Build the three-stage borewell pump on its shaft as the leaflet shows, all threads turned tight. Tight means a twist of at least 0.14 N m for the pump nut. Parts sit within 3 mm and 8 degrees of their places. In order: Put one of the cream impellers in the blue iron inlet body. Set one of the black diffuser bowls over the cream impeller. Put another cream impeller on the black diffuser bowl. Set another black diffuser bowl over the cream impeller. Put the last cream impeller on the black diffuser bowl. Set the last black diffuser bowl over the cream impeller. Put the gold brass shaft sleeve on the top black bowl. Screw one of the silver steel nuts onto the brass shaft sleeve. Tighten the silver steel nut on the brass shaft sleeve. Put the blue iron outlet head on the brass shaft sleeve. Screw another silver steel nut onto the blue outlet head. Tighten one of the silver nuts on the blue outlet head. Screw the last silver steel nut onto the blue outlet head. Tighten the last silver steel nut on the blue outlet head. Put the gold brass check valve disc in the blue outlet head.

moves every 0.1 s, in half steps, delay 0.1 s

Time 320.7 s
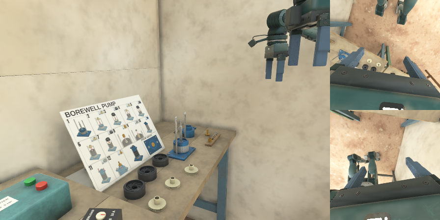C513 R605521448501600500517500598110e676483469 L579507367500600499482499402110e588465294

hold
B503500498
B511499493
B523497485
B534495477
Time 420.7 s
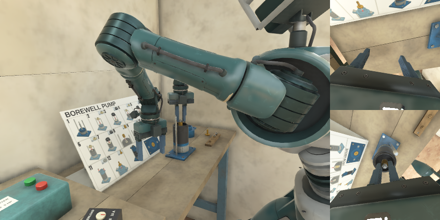C513 R517568472500600500596500526019e581519508 L487584418500600500582500558081e480492353

R500500500500388498500e498494500 Le502500500
R500500500500388498500
R500500500500396498500
R500500500500434498500
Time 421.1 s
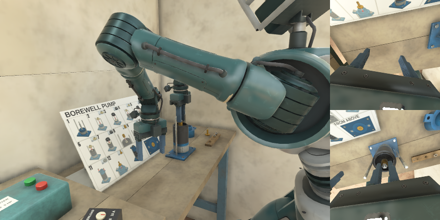C513 R517568472500600499539501592019e581519508 L487584418500600500582500558081e480492353

hold
R500500500500496500500
R500500500500500500481
hold
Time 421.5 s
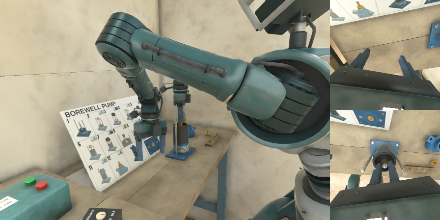C513 R517568472500600500520500598019e581519508 L487584418500600500582500558081e480492353

hold
hold
R500500502502508500500
R500500502502544500500
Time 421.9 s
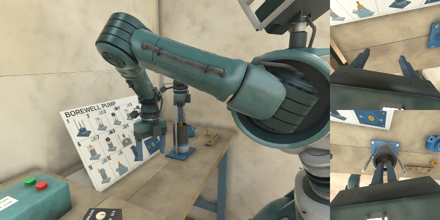C513 R517568472500600499520501598012e581519508 L487584418500600500582500558081e480492353

R500500502502584502500
R500500502500606502500
R500500502500610502500
R500500502500608502500e502492500
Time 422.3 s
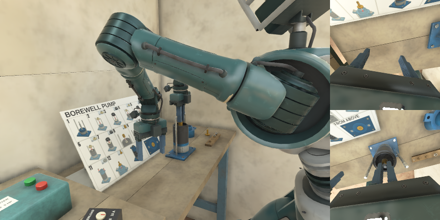C513 R517568472500600500565500576012e581519508 L487584418500600500582500558081e480492353

R500500502501608504500
R500500502501610504500
R500500502500610502500
R500500502500610502500
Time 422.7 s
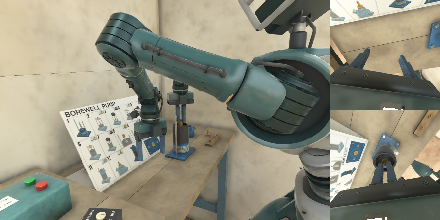C513 R517568472500600500600500508012e581518508 L487584418500600500582500558081e480492353

R500500502499608504500
R500500502501608504500
R500500502502610502500e502490500
R500500502502610502500
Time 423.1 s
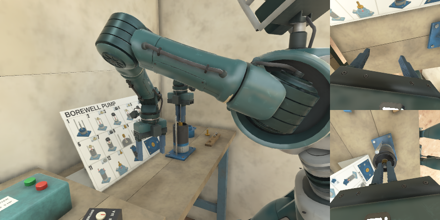C513 R517568472500600499569499428012e581518508 L487584418500600500582500558081e480492353

R500500502502610502500
R500500502501608504500
R500500502501608504500
R500500502502610502500
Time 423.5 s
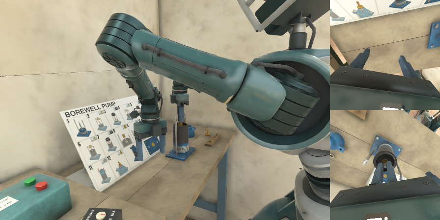C513 R517568472501600499507499400012e581518508 L487584418500600500582500558081e480492353

R500500502502610502500
R500500502502608502500
R500500502502608502500
R500500502500610502500e502490500
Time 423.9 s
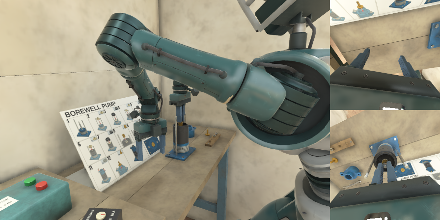C513 R517568472500600500434500425012e581518508 L487584418500600500582500558081e480492353

R500500502499610504500
R500500502501610504500
R500500502502610502500
R500500502500610502500
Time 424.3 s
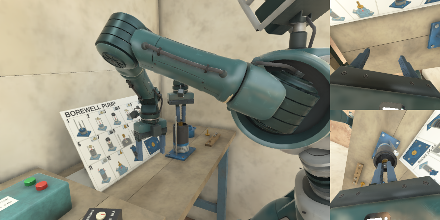C513 R517568472500600500400500504012e581517508 L487584418500600500582500558081e480492353

R500500502500602502500
R500500502502566502500
hold
hold
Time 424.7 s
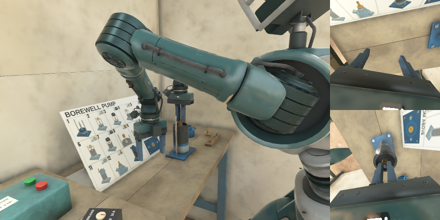C513 R517568472500600500419501558012e581517508 L487584418500600500582500558081e480492353

hold
R500500502500500500510
R500500502500500500507
hold
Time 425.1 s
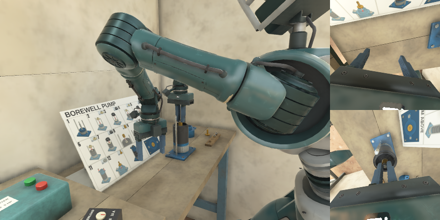C513 R517568472500600499419501559017e581517508 L487584418500600500582500558081e480492353

hold
R500500500502480500500
R500500500500442500500
R500500500500414498500
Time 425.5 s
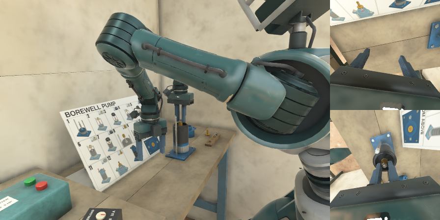C513 R517568472500600500410500543019e581517508 L487584418500600500582500558081e480492353

R500500500500404498500
R500500500500404498500e500498500
R500500500500404498500
R500500500500404498500
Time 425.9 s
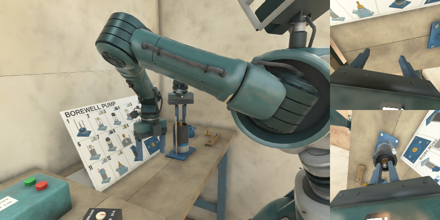C513 R517568472500600500401500484019e581517508 L487584418500600500582500558081e480492353

R500500498500404498500
R500500500500404498500
R500500500500404498500
R500500500500404498500
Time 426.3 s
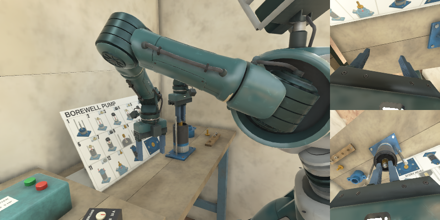C513 R517568472500600500441500419019e581518508 L487584418500600500582500558081e480491353

R500500500500404498500
R500500500500424498500
R500500500500462500500
hold
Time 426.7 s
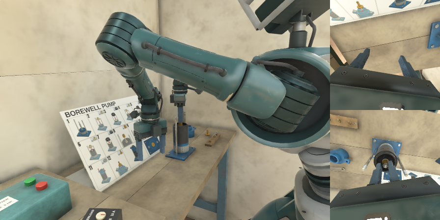C513 R517568472500600500488500401019e581518508 L487584418500600500582500558081e480491353

hold
R500500500500500500481
hold
hold
hold
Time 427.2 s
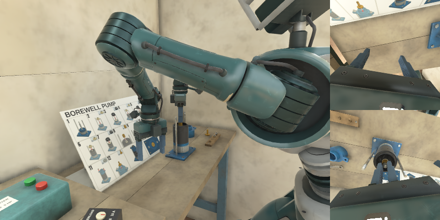C513 R517568472500600500490500401012e581518508 L487584418500600500582500558081e480491353

R502500502500522500500e502494500
R502500502500560500500
R500500502500590502500
R500500502500600502500
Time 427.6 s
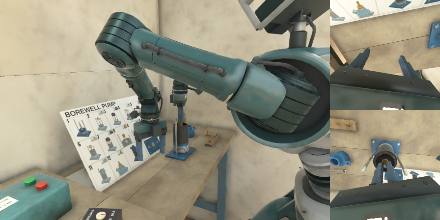C513 R517568472500600500464500407012e581518508 L487584418500600500582500558081e480492353

R500500502500602502500
R500500502500602502500e502492500
R500500502500602502500
R500500502502602502500
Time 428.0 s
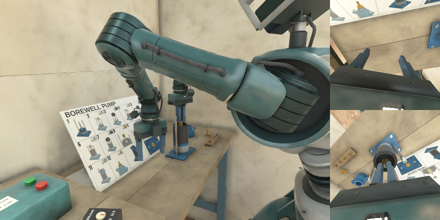C513 R517568472500600499411500454012e581517508 L487584418500600500582500558081e480492353

R500500502502602502500
R500500502500600502500
R500500502500580502500
R500500502500544502500
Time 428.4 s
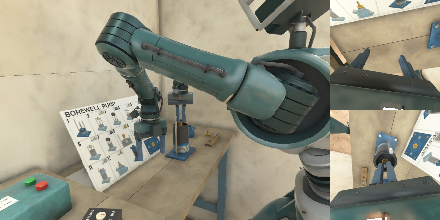C513 R517568472500600499402500522012e581517508 L487584418500600500582500558081e480492353

hold
hold
R500500502502502500510
R500500502502502500507
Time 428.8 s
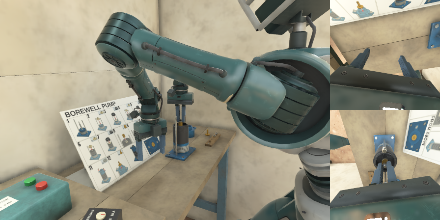C513 R517568472500600499405500532012e581517508 L487584418500600500582500558081e480492353

hold
R500500498500500500500
R500496498
R500472500500498500500
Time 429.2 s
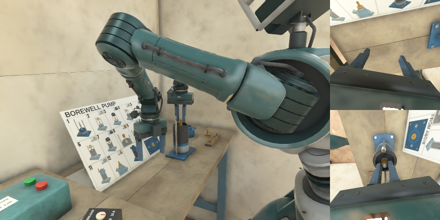C513 R517568472500600500406500533019e581517508 L487584418500600500582500558081e480492353

R501448504500492500500
R508440530500470498500
R516450561500448498540
R521478582498436498540
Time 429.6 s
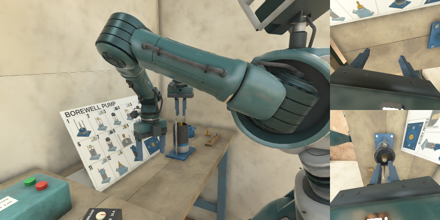C513 R518558476500600500402500519019e585513509 L487584418500600500582500558081e480492353

R523506593498434498539
R522528597500434498500
R523536595500434500500e550512513
R521542592500432500500 Le502498502
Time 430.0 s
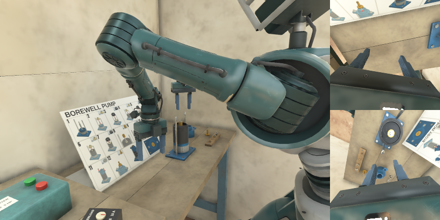C513 R523560495500600500404500472054e596516513 L487584418500600500582500558081e480492353

R522544590500432498500
R521550586500432498500
R519556584500432500500
R517560581500432500500
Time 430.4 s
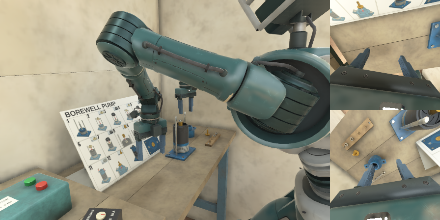C513 R528568512500600499424500435061e601518514 L487584418500600500582500558081e480491353

R519564576500434500500
R514564558500442500500
R508558539502452500500
R502536519502470500500
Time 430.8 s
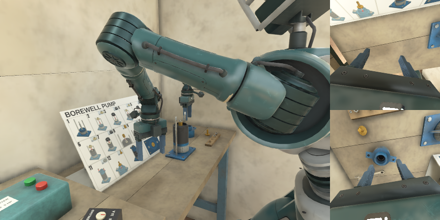C513 R532582527500600499461499408061e605523514 L487584418500600500582500558081e480491353

R501514506
hold
hold
hold
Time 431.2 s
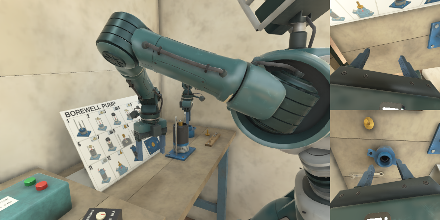C513 R533586530500600500474500403061e605524514 L487584418500600500582500558081e480491353

R502520500500502500500
R504540501
R504550501
R500542500
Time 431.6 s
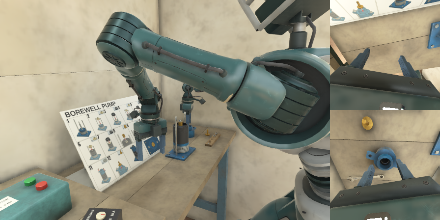C513 R533593530500600500473500404061e605527514 L487584418500600500582500558081e480491353

R498526498
R500510500
hold
hold
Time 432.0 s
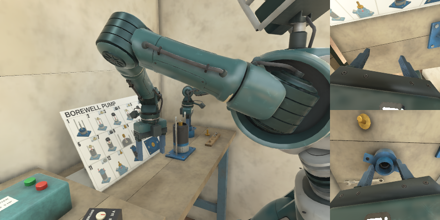C513 R533596530500600500473500404061e604528514 L487584418500600500582500558081e480491353

R500500500500502500460
R500500500500502500460
R500500500500500500460
R500500500500500500460
R500500500500500500460
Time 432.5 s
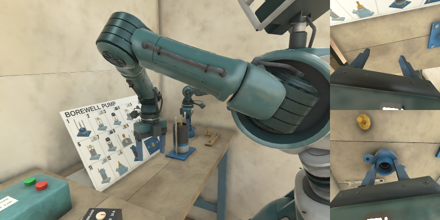C513 R533596530500600500472500404046e604528514 L487584418500600500582500558081e480491353

R500500500500500500490
R500494500500500500490
R500472498500498500490
R499442496500496500500
R496412489500492500500
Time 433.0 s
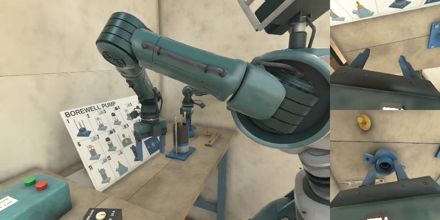C513 R534595530501600500473500404045e605527514 L487585419500600500582500558081e480491353

R494396478500490500500
R491392467502490500500
R489398455502490500500
R486408442500488500500
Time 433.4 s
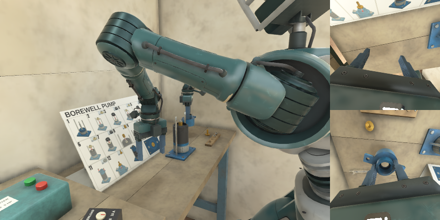C513 R532576526500600500479500402045e605521514 L487584418500600500582500558081e480491353

R483416435500488500500
R482422429500490500500
R482428423500490500500
R481434418500490500500e469466491
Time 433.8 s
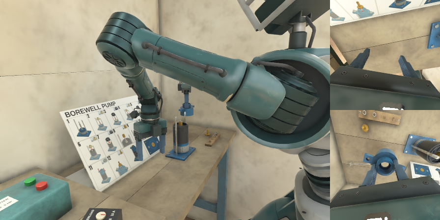C513 R528558513500600500487500401045e601516513 L487584418500600500582500558081e480491353

R479442414500488500500
R478448410500488500500
R477456407500490500500e457462483
R476464403500490502500e454458478
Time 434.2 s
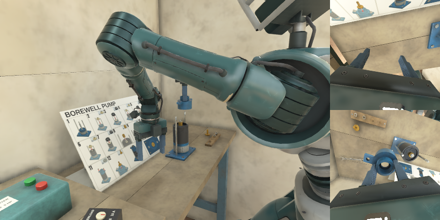C513 R523545492500600500496500400045e590507510 L487584418500600500582500558081e480491354

R475478405500490500500e450466475
R480500420500490500500
R485518444500492500500
R492518470
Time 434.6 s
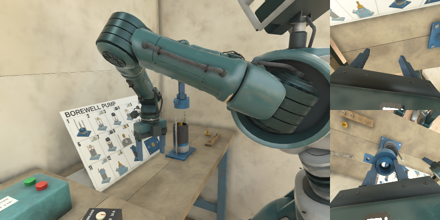C513 R518542476500600500503500400045e583503507 L487585418500600500582500558081e480491354

hold
hold
hold
R500516500
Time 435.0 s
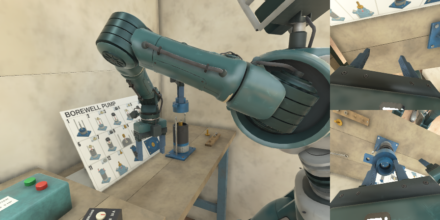C513 R517545472500600500504500400045e581504506 L487584418500600500582500558081e480491353

R498536498
R498546498500498500500
R498540500
R498530500
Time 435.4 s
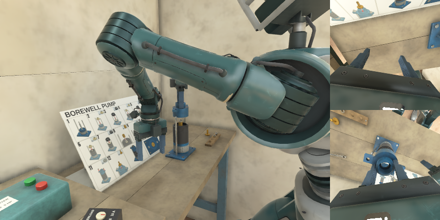C513 R517552472500600500505500400045e581507507 L487584418500600500582500558081e480491353

R500520500
R500518498
R500524500
R500522500
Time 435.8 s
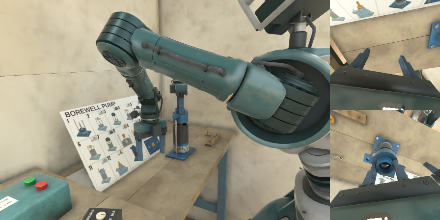C513 R517558472500600500505500400045e581510507 L487584418500600500582500558081e480491353

R500514500
R500506500
hold
hold
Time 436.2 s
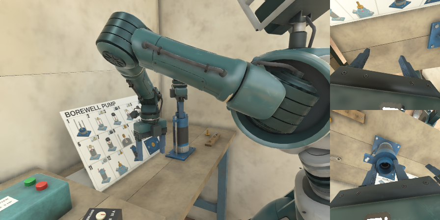C513 R517562472500600500505500400045e581512508 L487584418500600500582500558081e480491353

R500502500500500500510
hold
hold
hold
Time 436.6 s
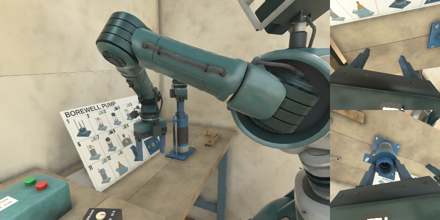C513 R517562472500600499505499400055e581512508 L487584418500600500582500558081e480491353

R503484503502494500500
R507456506500484500500
R526446522500468500467
R554462546500454498500
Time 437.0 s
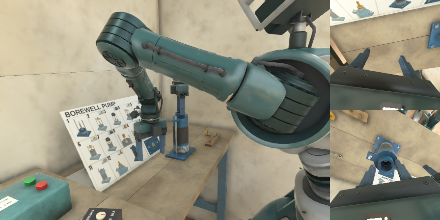C513 R519555473500600500517500401049e584509508 L487584418500600500582500558081e480491353

R574494565500444498500
R579522570500442498500
R577544570500442498500
R574556567500440498500
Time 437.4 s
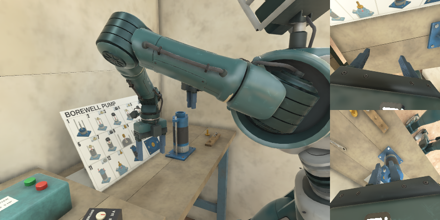C513 R535558487499600500555501416022e603514514 L487584418500600500582500558081e480491353

R572562564498440498500
R571566562498442498500
R567570559500442498500
R566572557500440498500
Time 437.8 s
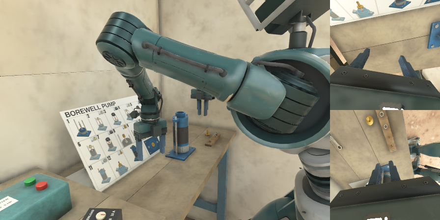C513 R549570498500600499582500442022e619519514 L487584418500600500582500558081e480491353

R562576554500440498500
R560582554500440498500
R550582545500444500500
R538576535500452500500
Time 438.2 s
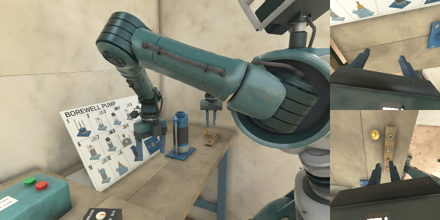C513 R563588510500600500599500486022e636523510 L487584418500600500582500558081e480491353

R522556521500466500500
R510526510500484500500
R502506500
hold
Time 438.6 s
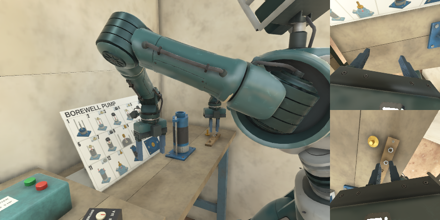C513 R566595513500600500600500501022e639524509 L487584418500600500582500558081e480491353

hold
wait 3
R498500500
hold
hold
